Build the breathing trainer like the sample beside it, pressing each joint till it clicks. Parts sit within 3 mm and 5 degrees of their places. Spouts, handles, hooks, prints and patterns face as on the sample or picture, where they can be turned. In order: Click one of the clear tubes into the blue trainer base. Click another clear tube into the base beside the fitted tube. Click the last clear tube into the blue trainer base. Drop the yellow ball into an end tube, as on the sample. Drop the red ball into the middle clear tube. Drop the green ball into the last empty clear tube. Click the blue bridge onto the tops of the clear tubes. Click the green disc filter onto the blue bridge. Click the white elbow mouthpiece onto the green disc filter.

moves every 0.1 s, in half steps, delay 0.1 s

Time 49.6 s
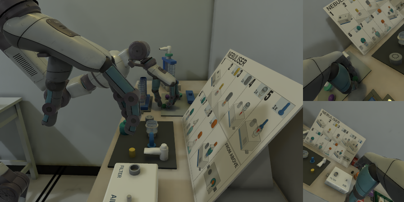C522 R473538330501600500600499492119t521486652i530630654m506630655e371528255 L512589463500600499405500531017t521463654i530424655m506426654e388583488

Lt501489497i499508498m500500499
L500498500
L500484500i499508498
L499462501500498500500t502491498
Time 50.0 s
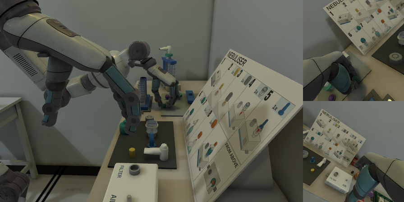C522 R473538330501600500600499492119t521486652i530630654m506630655e371528255 L512589463500600499405500531015t520461653i530424655m506426653e388583488

L496434501500496500500e527488496
L489412503500494500500
L475400503500492500500
L458404506501492501500
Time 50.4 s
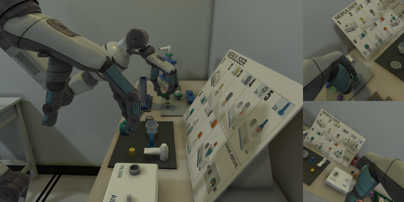C522 R473538330501600500600499492119t521486652i530630654m506630655e371528255 L511574464501600499404501527015t520460653i530424655m506426653e392581488

L432426511500492503500
L412450514499492501500
L408476515499494501500e453522507
L419492513500494503500
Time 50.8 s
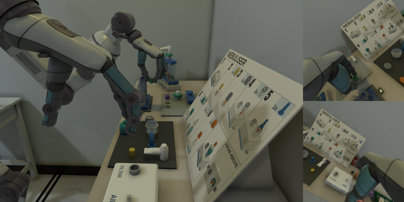C522 R473538330501600500600499492119t521486652i530630654m506630655e371528255 L496560466501600499402501522015t520460653i530424655m506426653e391581490

L448510507
L477520503
L494518500
hold
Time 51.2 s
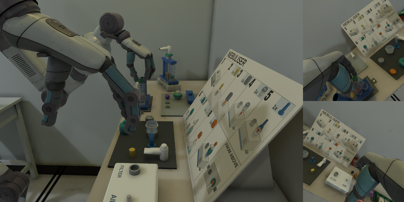C522 R473538330501600500600499492119t521486652i530630654m506630655e371528255 L487562467500600499402500520014t520460653i530424655m506426653e383585491

hold
hold
Lt502494499i500507498
Lt501498499i500502499
Lt500501500i500499500
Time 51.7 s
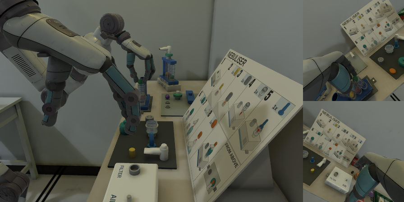C522 R473538330501600500600499492119t521486652i530630654m506630655e371528255 L486562467500600499402500520015t520461653i530424655m506426653e382585491

Lm500499500
Lt500501500i500499500m500498500
Lt500501500i500499500
Lt500502500i500498500m500497500
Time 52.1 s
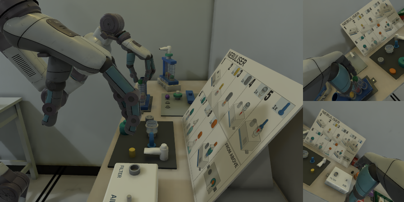C522 R473538330501600500600499492119t521486652i530630654m506630655e371528255 L486562467500600499402500520018t520462653i530422655m506425653e382585491

hold
Li500497499m500498500
Lt501500500i500499499m500498501
L503498500t501501500i500499499m500497501
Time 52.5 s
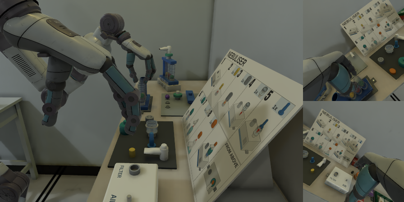C522 R473538330501600500600499492119t521486652i530630654m506630655e371528255 L486562467500600499402500520022t520464653i530420655m506423653e382585491

L510488501t501504500i500496500m500494501
L523478506500498500500t501508500i500493500m500491500
L554486514500496500500t501509500i500492500m500491500
L583502521500494500500
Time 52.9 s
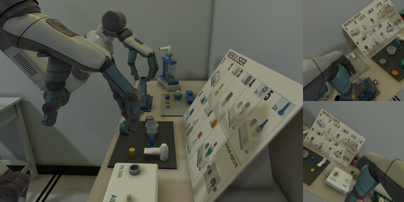C522 R473538330501600500600499492119t521486652i530630654m506630655e371528255 L490559468500600499402500519034t521469653i530415655m506415654e385583491

L603518524500494500500
L607526526501494499500
L607532526500494497500
L606534527500494497500e547474487
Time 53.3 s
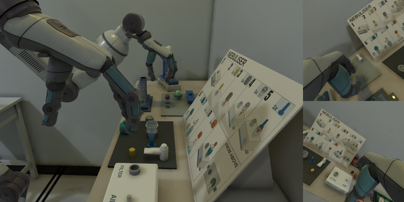C522 R473538330501600500600499492119t521486652i530630654m506630655e371528255 L511564473499600499401499515042t522474653i530411654m506411654e397577491

L605538526500494497500
L605540526501492496500
L599544523501492496500
L589542521
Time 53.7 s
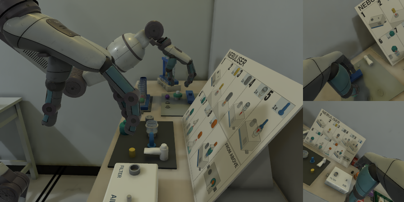C522 R473538330501600500600499492119t521486652i530630654m506630655e371528255 L533572478499600499401499510042t522474653i530411654m506411654e408571489

L564538516500496497500
L538530510
L516518504
L504506501
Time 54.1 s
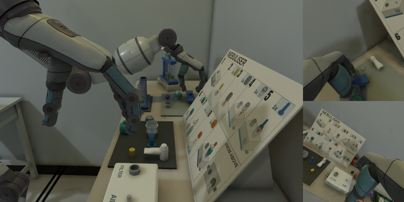C522 R473538330501600500600499492119t521486652i530630654m506630655e371528255 L544579481499600498400499508042t522474653i530411654m506411654e415566488

L500500500501498499500
hold
hold
L500512500
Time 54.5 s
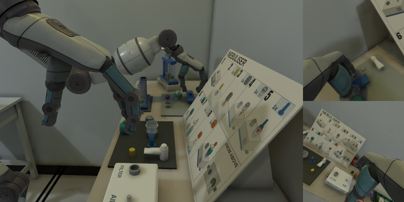C522 R473538330501600500600499492119t521486652i530630654m506630655e371528255 L544579481500600499400500507042t522474653i530411654m506411654e415566488

L500522500
L500534500500502500500
L500538500t500498500i500501500m500501500
L499536501
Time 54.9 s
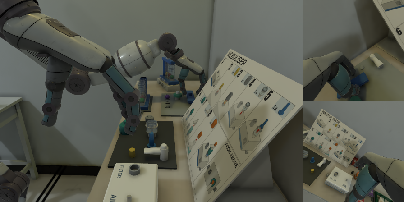C522 R473538330501600500600499492119t521486652i530630654m506630655e371528255 L545584481500600499400500508042t522474653i530411654m506411654e413567487

L500528500t500493499i500504499m500502499
L500512500t500499500i500502500m500502500
Lt500496500i500502500
Lt500492499i500505500m500503500
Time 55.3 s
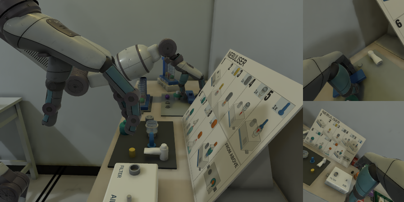C522 R473538330501600500600499492119t521486652i530630654m506630655e371528255 L544589481500600499400500508036t522470653i530414654m506413654e412568487

L500500500t501490498i500506499m500503499
Lt500503500i500499500m500502500
Lt500497500i500503500
Lt501487497i500509498m500504499
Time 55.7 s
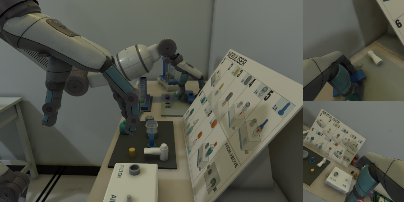C522 R473538330501600500600499492119t521486652i530630654m506630655e371528255 L544589481500600499400500508034t522468652i530414654m506415654e412568487

Lt502477494i500515496m500506498
Lt502476493i500515496m500507498
L500498500i499516496m500508498
L500484500
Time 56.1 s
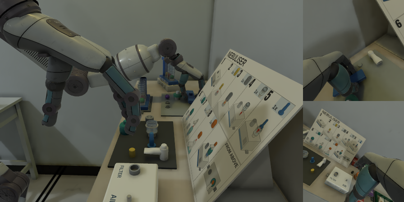C522 R473538330501600500600499492119t521486652i530630654m506630655e371528255 L544589481500600499400500508030t521466652i530416654m506415654e412569487

L497466500
L483442497
L463430494500498500500
L441428491
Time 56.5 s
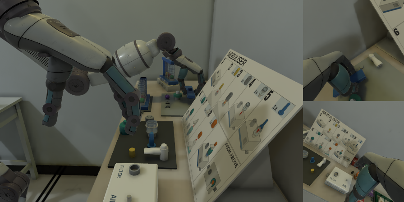C522 R473538330501600500600499492119t521486652i530630654m506630655e371528255 L542580481500600499400500508030t521466652i529416654m506416654e412568488

L421436489
L408448487
L404456486e456530501
L401462486
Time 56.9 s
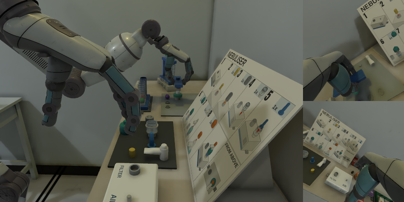C522 R473538330501600500600499492119t521486652i530630654m506630655e371528255 L526568479501600499400501507030t521466652i529416654m506416654e406572490

L400466484500498503500
L398468486
L398470486
L402476487
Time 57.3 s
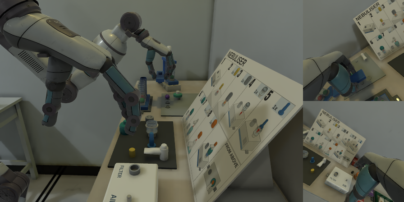C522 R473538330501600500600499492119t521486652i530630654m506630655e371528255 L505560476501600500400502506030t521466652i529416654m506416654e396578491

L414484487
L436496490
L459504493
L480508497
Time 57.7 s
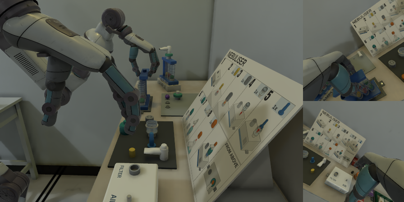C522 R473538330501600500600499492119t521486652i530630654m506630655e371528255 L489557473501600500400501506030t521466652i529416654m506416654e387582492

hold
hold
hold
L497510500500500497500
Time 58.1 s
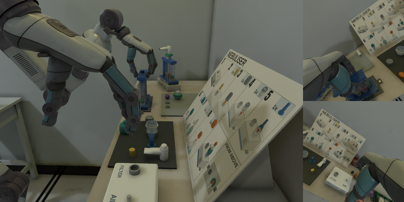C522 R473538330501600500600499492119t521486652i530630654m506630655e371528255 L488558473500600499400500506030t521466652i529416654m506416654e385583492

L494518500500500494500
L494520500
L497512500
L500512500
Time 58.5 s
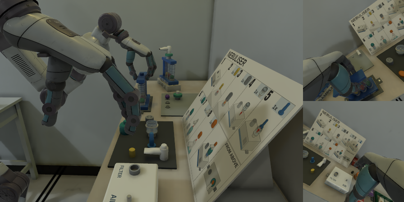C522 R473538330501600500600499492119t521486652i530630654m506630655e371528255 L487561473503600499400503506030t521466652i529416654m506416654e381585492

L501516499
L500522500
L500526500
L500534500e477512491
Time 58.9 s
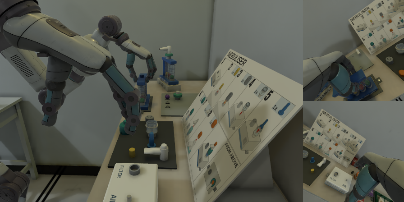C522 R473538330501600500600499492119t521486652i530630654m506630655e371528255 L487563473503600499400503506029t521466652i529416654m506416654e379586491

L500544500
L501544501
hold
hold
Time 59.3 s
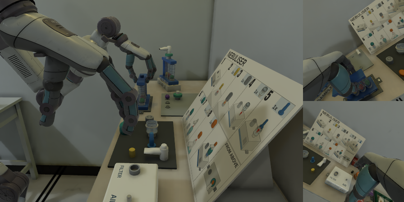C522 R472538329501600500600499492119t521486652i530630654m506630655e371528255 L487564473505600499400505506029t521465652i529415654m505415654e377586491

L503542500
L503540500t502483496i500512497m500506499
L501522501t501494499i500504499m500502500
L501504501t500501500i500500501m500499500
L503502500i500500501
Lt500501500i500499500
